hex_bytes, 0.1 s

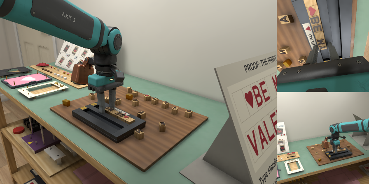R -97 306 622, 0 100 0, -66 0 -75, 33. Camera 351, 1 37 93, 100 -3 0

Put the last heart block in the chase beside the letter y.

8057C37A17F980181DA82
